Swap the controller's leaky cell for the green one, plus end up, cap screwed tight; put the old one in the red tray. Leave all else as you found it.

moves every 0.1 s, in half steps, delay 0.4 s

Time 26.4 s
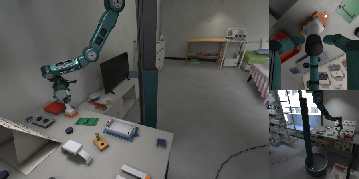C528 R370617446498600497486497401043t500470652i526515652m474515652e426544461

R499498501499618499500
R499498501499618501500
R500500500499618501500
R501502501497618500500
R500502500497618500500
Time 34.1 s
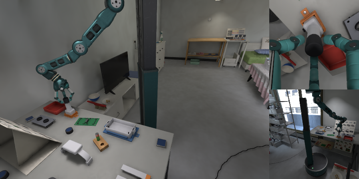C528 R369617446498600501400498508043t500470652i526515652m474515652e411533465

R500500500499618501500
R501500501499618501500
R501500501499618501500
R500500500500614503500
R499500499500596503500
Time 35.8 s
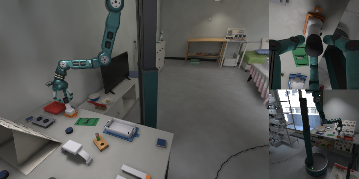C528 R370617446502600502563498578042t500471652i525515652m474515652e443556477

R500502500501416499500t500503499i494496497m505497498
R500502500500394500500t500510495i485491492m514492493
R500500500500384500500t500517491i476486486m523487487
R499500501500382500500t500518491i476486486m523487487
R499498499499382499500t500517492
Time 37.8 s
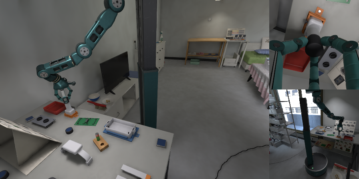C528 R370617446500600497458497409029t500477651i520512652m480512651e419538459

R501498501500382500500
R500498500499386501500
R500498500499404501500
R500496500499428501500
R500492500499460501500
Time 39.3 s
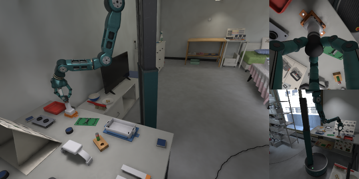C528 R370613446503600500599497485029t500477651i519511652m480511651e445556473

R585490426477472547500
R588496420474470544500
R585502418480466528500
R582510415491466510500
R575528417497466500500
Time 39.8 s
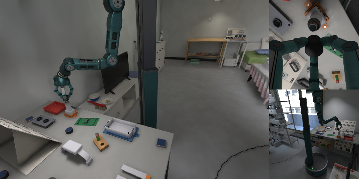C528 R376608439486599493599514493029t500477651i519511652m480511651e458559477

R571550424501468496500
R562572434508474491500
R551590446516480485500
R532602462527486476500
R517606472537490468500
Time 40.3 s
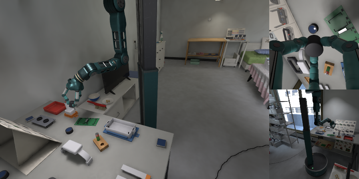C528 R398610417471592473592535518029t500477651i519511652m480511651e472560487

R506590484534494471500
R502568491526498477500t500517492i478487487
R503548500514500488500
R501532501504500496500
R502518504
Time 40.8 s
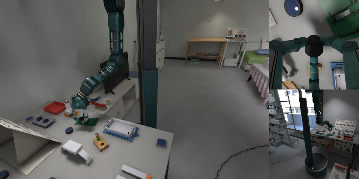C528 R410634405490599488592513538029t500477651i519511652m480511651e463559472

hold
hold
hold
hold
Rt500509497i489493495m511493495
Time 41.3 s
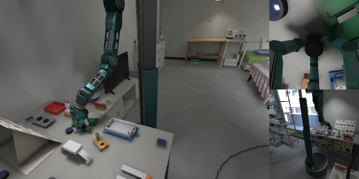C528 R410646404501600500592499540029t500477651i519511651m480511651e455555460

Rt500500501i499500500m501500500
Rt500499500i501500500m499500500
R500498500t500499500i501501500m499501500
R500486500t500498499i501501499m499501499
R500466500499500501500t500498499i502501499m498501499
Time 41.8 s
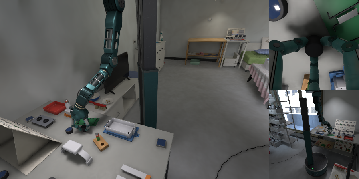C528 R410646404501600500592499540029t500477651i520511652m480511651e455555460

R500438500492500506500t500497500i503502500m497502500
R499414504482500514500t500498500
R494402513471504523500t500498501i503502501m498501501
R487398523463508529500t500498501m498501501
R472404537466512529500t500498501
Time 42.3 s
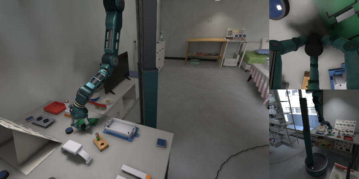C528 R410643404501600500592499540035t500474651i522513651m478513651e457556462

R457414548474518523500
R442434558485524514500t500499500
R431454567495528506500
R425474575499532501500
R422488578501532499500
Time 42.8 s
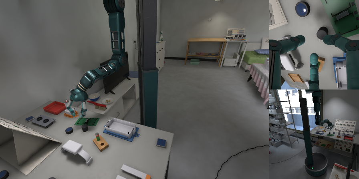C528 R407618408480595476591527532042t500471652i526515652m474515652e469560483

R419498578512532487500
R420502576521532471500
R422506572523528462500
R427510566523524459500
R449514545517518467500
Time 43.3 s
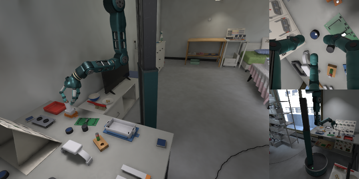C528 R389607426469592476594533506043t500470652i526515652m474515652e472560486

R470516527510510480500
R491512513505504491500
R499502504
hold
hold
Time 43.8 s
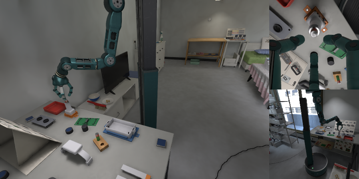C528 R371609444496600498599504487043t500470652i526515652m474515652e449557474

hold
hold
R500502500
R500502500
hold
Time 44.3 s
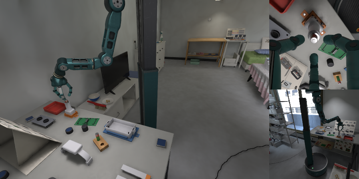C528 R370611446500600500599500485043t500470652i526515652m474515652e446556473

hold
R499514499t500503500i498499500m502499500
R499530499t500505500i496498500m504498500
R501534499t500505500m504498500
R501526499t500505500i496498500m504498500
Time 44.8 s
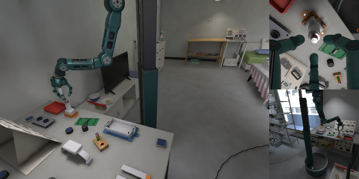C528 R370611446500600500599500485043t500470652i526515652m474515652e446556473

R501516501t500505500i496498500m504498500
Rt500505500i496498500m504498500
Rt500505500i496498500m504497500
Rt500505500i496498500m504497500
Rt500505500i496498500m504497500
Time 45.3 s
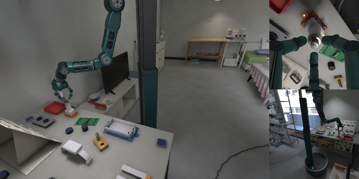C528 R369617446500600500599500485034t500475652i522513652m478513652e446556473

Rt500505500i496498500m504497500
Rt500505500i496498500m505497500
R500498500t500501500i496498500m505497500
Rt500503498i496497498m505497497
Rt500509495i489493493m511493493
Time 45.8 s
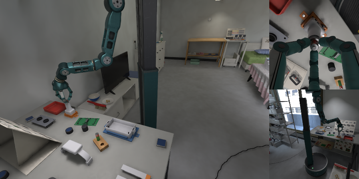C528 R370618446500600500599500485019t500484652i516510652m484509653e446556473

Rt500515492i482490488m517490488
Rt500515492i482489488m518489488
R500490500
R500470500
R500448500
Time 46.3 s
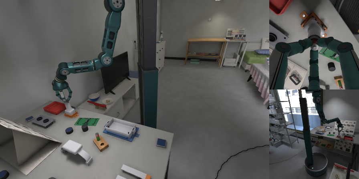C528 R370618446500600500599500485013t500486652i514508652m487508653e446556473

R500432500
R482432511496504513500
R449444527488512535500
R420464544483518549500
R405482552482520556500
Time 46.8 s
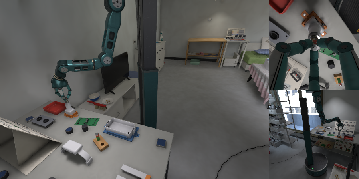C528 R369612446500600500599500485012t500487652i513508652m487507652e446556473

R399496552495520547500
R396500547520522529500
R407500535533520511500
R432500522530516503500
R460500515521510500500
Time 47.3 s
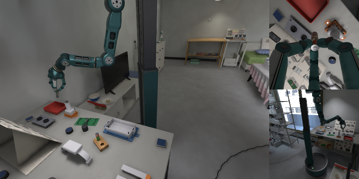C528 R354599454468594492592528472012t500487652i513508652m487507652e449557477

R485498508
hold
R503498500501502501500
hold
R499500499500500500500
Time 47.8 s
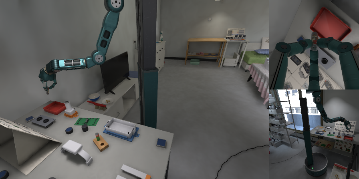C528 R333600463458589516583545467012t500487652i513508652m487507652e434551472

R500504500
R500516500e501516501
R501532501e500534500
R501546501e500544500
R500554500e500542500
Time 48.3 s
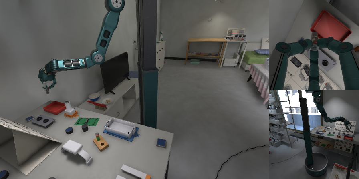C528 R333599463457589517582546467012t500487652i513508652m487507652e434551471

R499548499e499540499
R499540499e500540500
R500538500i483489490m517489489e500542500
R501540501e500542500
R501534501e501542501
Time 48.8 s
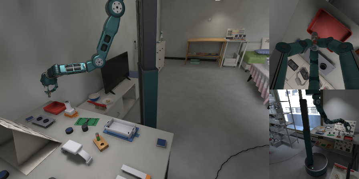C528 R333609463457589517582546467012t500487652i513508652m487507652e434559471

R500520500i483489489m517489489e501534501
hold
hold
hold
Ri483489490m517489489
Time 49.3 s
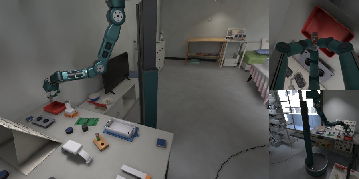C528 R333619463457589517582546467012t500487652i513508652m487507652e434570471

Ri483489490m517489489
R493510505t500511494i486490491m514490491
R484524512500502500500t500510496i488491493m512492493
R475542518500504500500t500509496i490492494m511492494
R470556519t500508496i491493494m510493494
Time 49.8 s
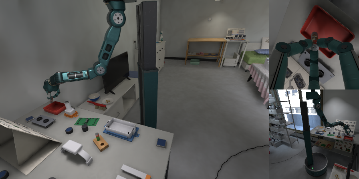C528 R333620463457589517582546467012t500487652i513508652m487507652e434572471

R474558514500502500500t500507496i492493495m509493494
R481550510t500507497i492493496m509494495
R497538500i492494496m508494495
R517528493t500506497i493494496m508494496
R529524489500498500500i493494496m507494496
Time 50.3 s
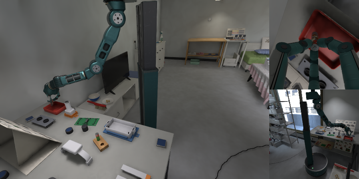C528 R327630467458589518582546466013t500487652i514508652m487507652e428568471

R531528490500496500500i493494496m507494496
R519522493i493494496m507494496
Rt500505498i492493495m508494495
Rt500504499i491493495m508494495
R501504501t500503500i491493495
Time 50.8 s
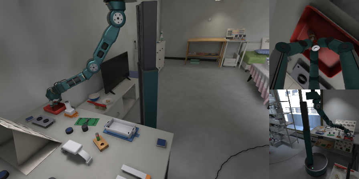C528 R330638466457589518582546466013t500487651i514508652m487508652e424565469

Ri491493495
Ri491493495m508495496
Rt500501500i496497498m504498498
Rt500499500i500500499m501500500
Ri501500500m499500500
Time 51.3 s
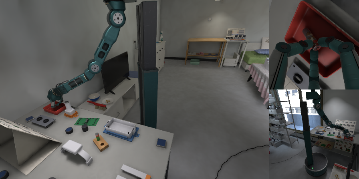C528 R331640465457588518582547467013t500488651i516509653m487508652e426567469

R500500500t500498500i501501500m499501500
R500494500t500497500i501501500m498501500
R500486500t500496500i502501500m497501499
R500486500t500489500i506504499m493504499
Rt500490501i505503499
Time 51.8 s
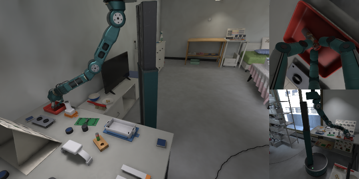C528 R331641466457589518582546467016t500488651i517510653m485509653e426567469

Rt500492501
hold
hold
hold
R500498500i499500500
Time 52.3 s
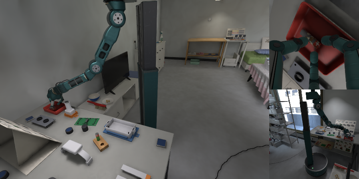C528 R331638465457589517582546467033t500476652i523513652m479512652e427568470

R500488500e501490501
R500472500e501474501
R500456500e503464503
R501448501e507464504
R501452501e506462503
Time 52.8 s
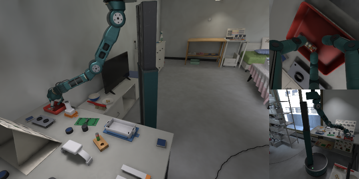C528 R331638465457589517582546467036t500474652i523513652m477513652e427568470

R500456500e501458501
R500460500e500458500
R499460499e500458500
R500462500e500458500
R500468500e496456499
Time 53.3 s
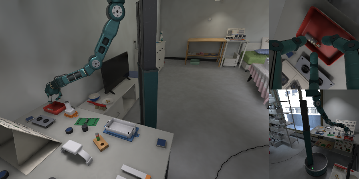C528 R332626466457589517582546467035t500474652i523513652m477513652e428560470

R500480500e493462499
hold
hold
hold
hold
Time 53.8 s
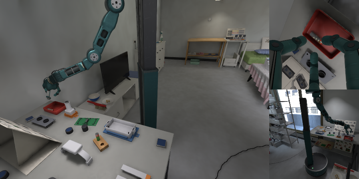C528 R331617466457589518582546467035t500474652i523513652m477513652e428548470

R503498500499500499500t500499500i501501500m499501500
R506484497492496500500t500497500i503502500m497502500
R514468494483492501500
R536460478472488501500
R556458462465482500500
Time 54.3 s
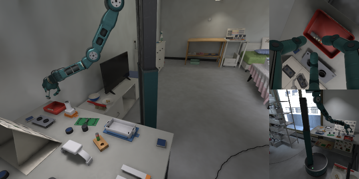C528 R331617465457589517582546467036t500474652i523513652m477513652e427546470

R575464447473478500500
R584474436489478498500
R591486429498478496500
R590494427501478496500
R591498429500476497500
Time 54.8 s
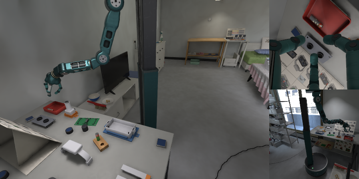C528 R340608459457590493586539467042t500471652i526515652m474515652e441554476

R593500430500474497500
R593500430500474497500
R591500429501472496500
R591502429501470496500
R591502429500470497500
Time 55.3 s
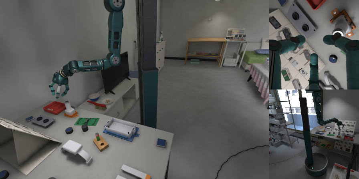C528 R364605440461591483592537485042t500471652i526515652m474515652e459559479

R591502429500470497500
R591500429500468497500
R591500429500466497500
R591500429499466499500
R592502427499466499500
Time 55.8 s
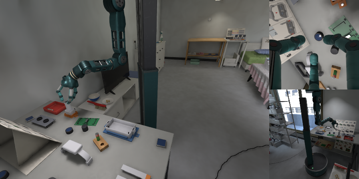C528 R389605421468591475593535509042t500471652i526515652m474515652e470560484

R591504429499466499500
R591510429499466499500
R591518429500468500500
R585532429514470494500
R579546431532472486500
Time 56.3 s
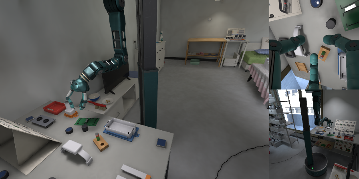C528 R414605402477592467586534537042t500471652i526515652m474515652e472559487

R563562441543478482500
R544574457546484482500
R526566475536490487500
R511546491521496492500
R501524501508500497500
